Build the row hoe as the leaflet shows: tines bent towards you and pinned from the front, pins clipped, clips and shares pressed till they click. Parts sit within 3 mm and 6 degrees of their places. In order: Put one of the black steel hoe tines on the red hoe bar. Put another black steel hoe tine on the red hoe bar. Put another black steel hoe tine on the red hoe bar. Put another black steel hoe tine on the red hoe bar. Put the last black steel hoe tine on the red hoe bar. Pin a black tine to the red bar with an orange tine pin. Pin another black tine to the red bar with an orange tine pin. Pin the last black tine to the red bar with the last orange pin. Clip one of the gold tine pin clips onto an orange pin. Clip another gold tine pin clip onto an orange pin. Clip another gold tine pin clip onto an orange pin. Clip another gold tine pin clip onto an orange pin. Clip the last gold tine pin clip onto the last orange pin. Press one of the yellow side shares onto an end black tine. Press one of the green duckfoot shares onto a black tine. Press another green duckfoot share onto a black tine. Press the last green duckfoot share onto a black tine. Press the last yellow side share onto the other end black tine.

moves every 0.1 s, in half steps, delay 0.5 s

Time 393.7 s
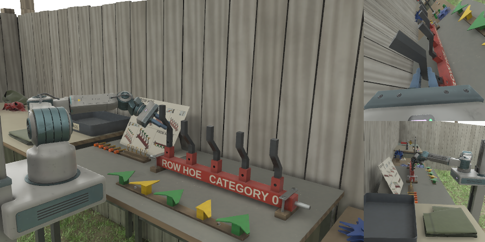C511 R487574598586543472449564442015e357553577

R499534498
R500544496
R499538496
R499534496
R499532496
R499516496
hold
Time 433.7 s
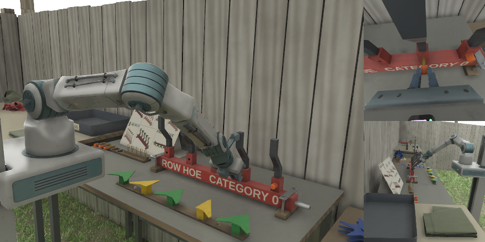C511 R554605526546571554576500435016e479513441

R508500510
R507500508
R507500506
R507498508
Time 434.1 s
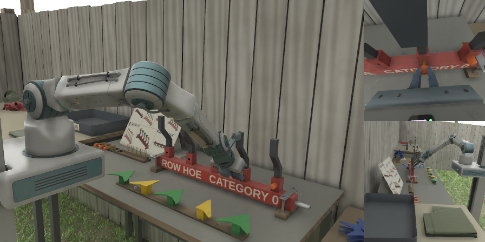C511 R556605528546571554576500435016e480513443

R508500510
R507500508
R507500506e504506505
R508500510e505506507
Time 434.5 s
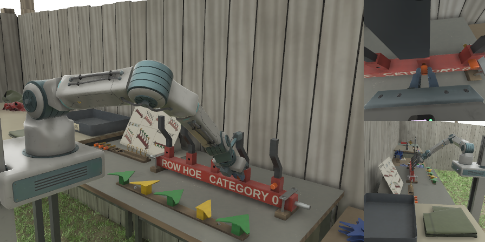C511 R557605530546571554576500435016e482512446

R500500500500500500500
hold
hold
hold
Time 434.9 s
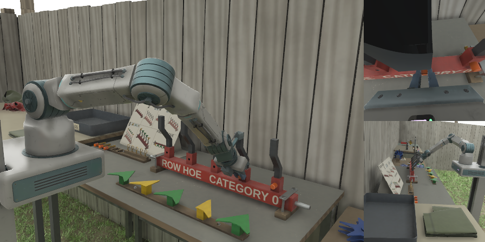C511 R558605531546571553576500435016e483511449

hold
hold
R501500502500500500516
hold
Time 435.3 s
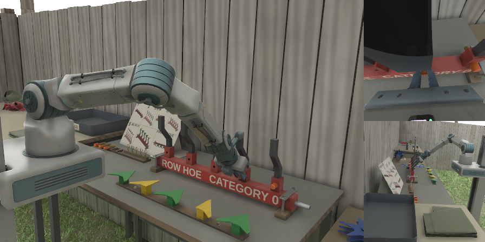C511 R558605531546571553576500435016e483511449

hold
hold
R499498496
R488492485
R474484476
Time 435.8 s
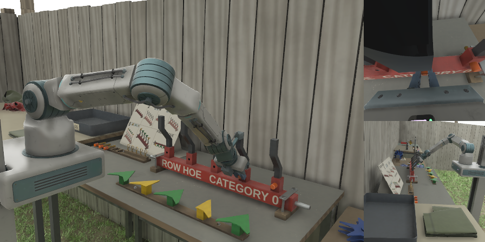C511 R559605532546571553576500435031e483511449

R454470479
R438454495e458506432
R429442516
R423436533499500498500
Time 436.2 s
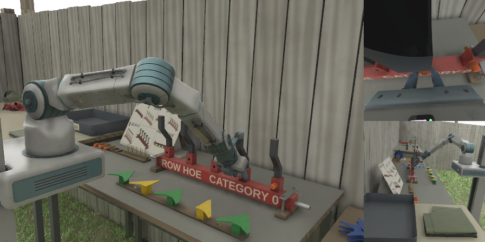C511 R558605531546571553576500435032e483511449

R422434544e477494472
R423434545e484486485
R424434547e490476497
R425436551e496472508
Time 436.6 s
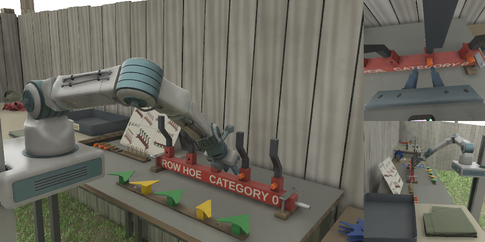C511 R547597528546571553575500434032e476510438

R427438557e504470516
R428438559e509466524
R431438562e512462534
R432440564e516460543
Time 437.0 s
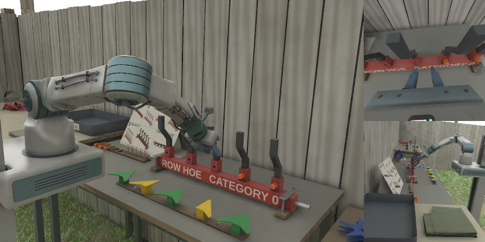C511 R530583537547571553575499434032e471509432

R433440567e519458551
R436442569502500499503e520458559
R437446572e521458569
R438446574e518458579
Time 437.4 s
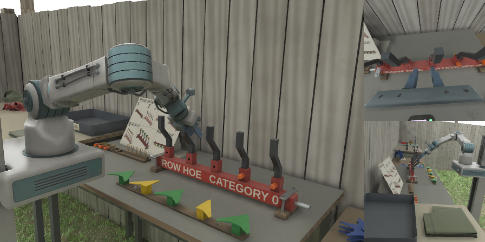C511 R514569549546571553575500434032e471502435

R437450577e516456584
R433456578e514458589
R431462579e510462596
R428468578e505466600
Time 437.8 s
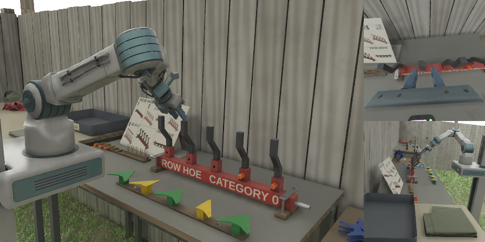C511 R500556564547571553575500434035e475493446

R427472578e500468604
R424478577e495472608
R423484575e491478608
R426490570e487484603
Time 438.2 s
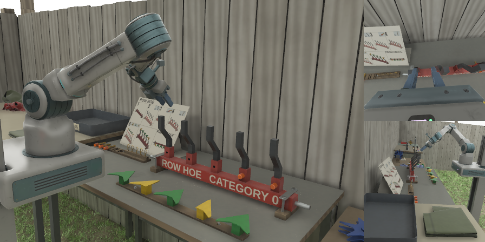C511 R485546581547571553575500434035e479483464

R439494559e485488587
R454498543e486494565
R474500522
hold
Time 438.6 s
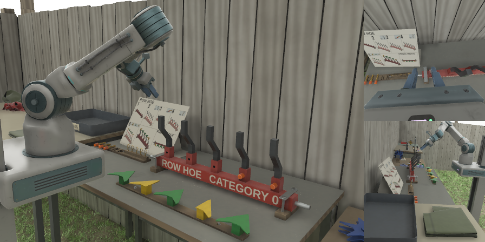C511 R469540598547571553575500434035e479476487

hold
hold
hold
R499500503
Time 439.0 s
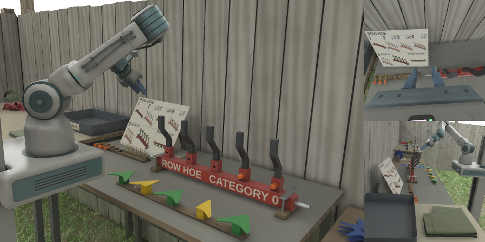C511 R456539609547571553575500434035e476473506

R498502505
R494506513501500502500
R491510521503498503500e495500517
R486512526504498505500e493498522
R482516532505498507500e491498529
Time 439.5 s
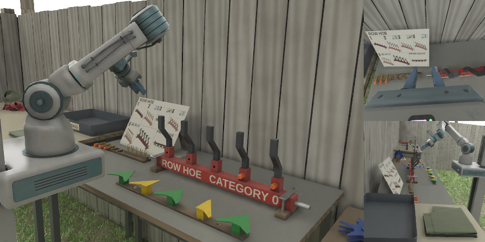C511 R456539610547570553575500434035e475473507

R478520540507498506500e490500536
R475524543507498508500e487502541
R471526547507496508500e484500544
R466528553507496508500e480500550
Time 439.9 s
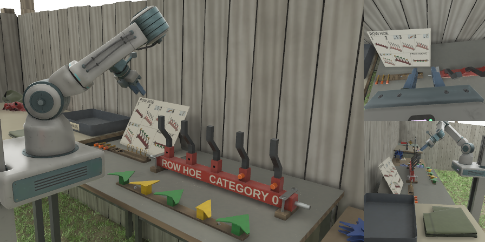C511 R455540612545570555576502435035e475473510

R461532557508496510500e478502555
R458532560510494511500e473500555
R454534560510492511500e468498557
R448536562508492510500e461500561
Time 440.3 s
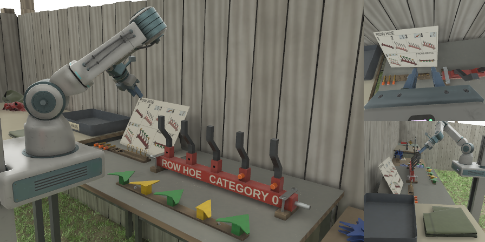C511 R451545621541570558576508436035e472473518

R444536563508492510500e455500563
R442536562508490510500e450500561
R439536559509488512500e446500561
R434534558508486510500e439498559
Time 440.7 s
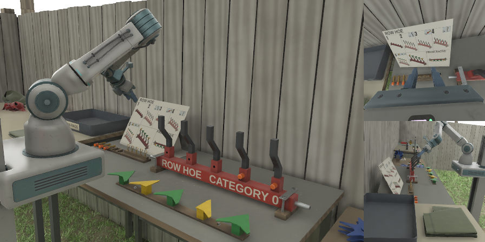C511 R443551633534569564578518439035e467474529

R430532558505486509500e432498557
R426530555503484509500e426498555
R427524550503484509500e422496548
R426518547503482508500e420496542
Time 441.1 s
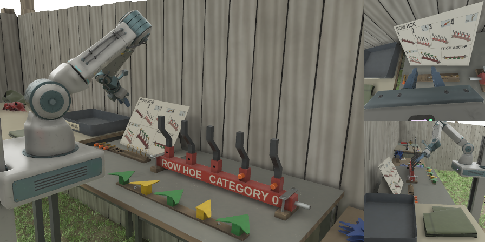C511 R431559647525567570580527446035e458474543

R422514544502482506500e416498539
R421510540500482504500e413496534
R421506534497480503500e410496527
R423500528496480500500e407494519
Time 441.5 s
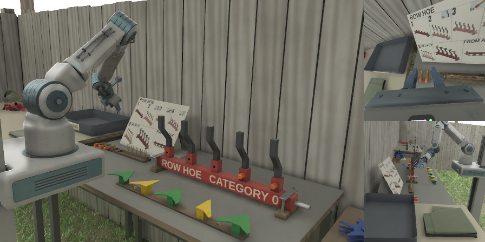C511 R415567660512565575583535456035e443474556

R427496523494480496500e407494513
R434496518491478493500e409496508
R448498509488478485500
R464498501485478478500
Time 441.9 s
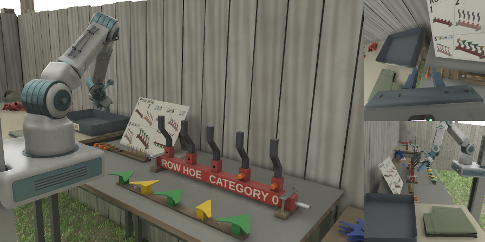C511 R399570669498565576586540468035e425473565

R479494495483478472500e417498494
R497490492484482468500e424500490
R513486489482488464500e425502487
R520480486483494466500e426504485
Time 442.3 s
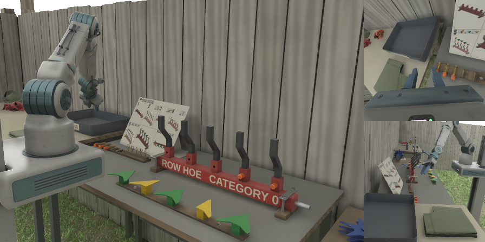C511 R382570675488568572591537480035e405472568

R527480486486502469500e431506485
R529484485490512474500e433510486
R529488485494522479500
R528492483501528485500
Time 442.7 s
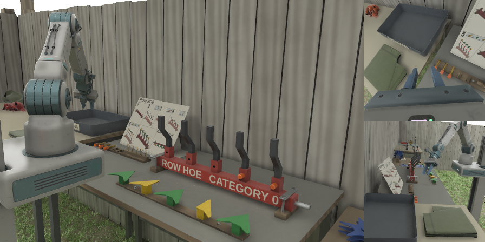C511 R378568674492578562598516492035e387472567

R528498483505532492500
R529500485509536497500
R525498487514536497500
R521496488515534501500
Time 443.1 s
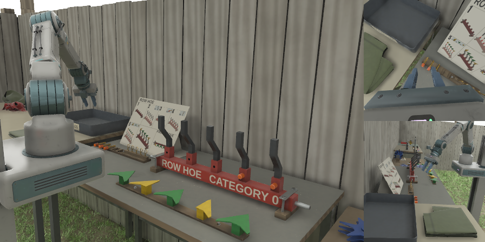C511 R383564671512584553599492491035e372473563

R519494489518532502500
R518492491518528502500
R512490493515522501500
R511488494513518501500
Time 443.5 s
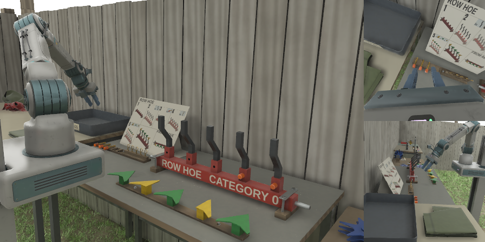C511 R389563668530581550594486467035e359477561

R509490495511516502500
R506492498509512501500
R504494499506506500500
hold
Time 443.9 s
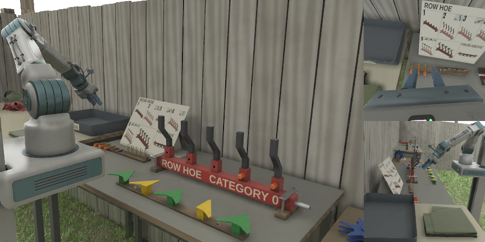C511 R393562665541575551583493445035e350481558

hold
hold
R502522499500502500500
R502548499
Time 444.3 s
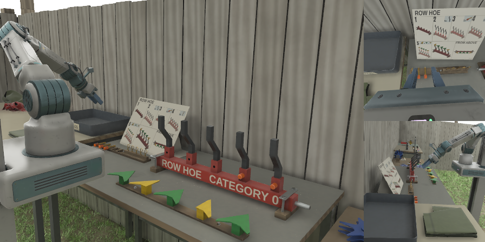C511 R394560664546571553576499435035e345484556

R500574500
R500592500
R501604497
R501608497
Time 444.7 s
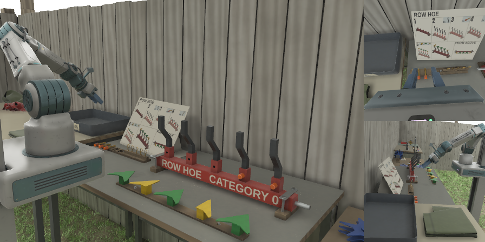C511 R394560664547571553575500434035e345484555

R502610499
R502608499501500502500
R503602503
R507592506
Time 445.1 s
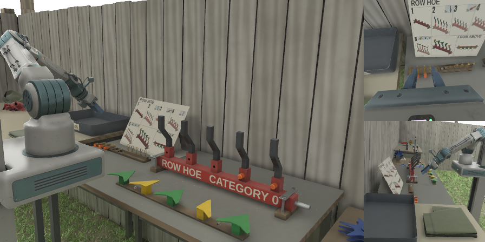C511 R395575664547571553575500434035e343493559

R508570510
R510546509
R508522505
R505510502
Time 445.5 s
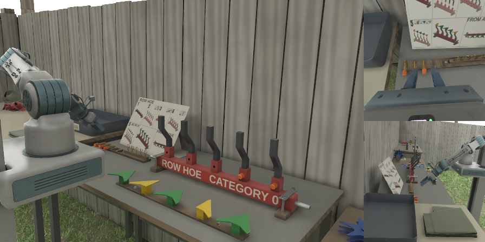C511 R395599664547571553575500434035e341509565

hold
R501500502
R501500502
hold
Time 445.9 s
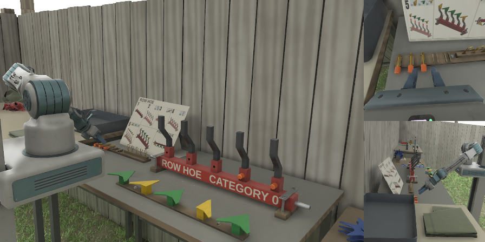C511 R396614666547571553575500434035e343522568

hold
hold
R503516509
R507534519500502500500
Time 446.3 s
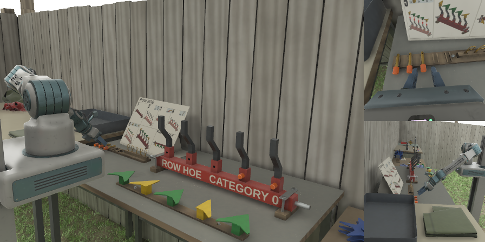C511 R397616667547571553575500434035e344524569

R511540519
R513534517
R507520508
hold
hold
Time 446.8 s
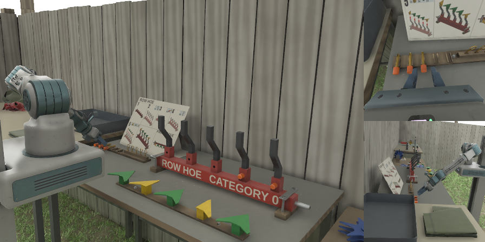C511 R397617668547571553575500434035e344525569

hold
R500500500500500500465
hold
hold
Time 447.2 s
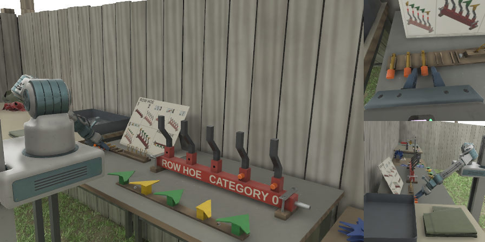C511 R399624671547571552574500433035e348533572

hold
R502496499
R501480497
R504462494
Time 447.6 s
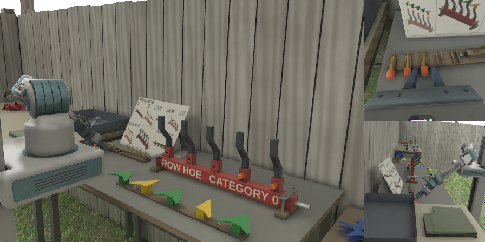C511 R399624671547571552574500433021e348533572

R516450473
R530450448
R540454430
R547462419
